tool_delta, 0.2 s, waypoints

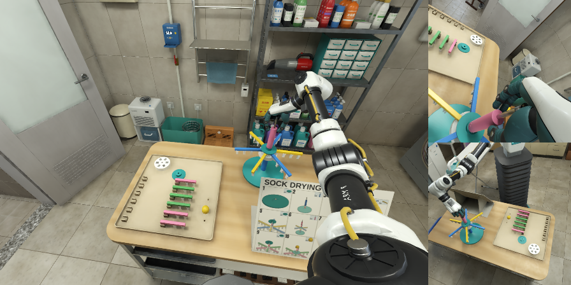R 252 493 632, 0 100 -1, -90 0 44, 27, tips 15 26 124, 24 68 125, 6 68 125, -10 40 65, -21 39 60. Base. Head -30 42. Camera 790, 0 67 74, 100 0 0

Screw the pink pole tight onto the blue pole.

R501499500500500500500t500500500i500500500m500500500r500500501l500500500
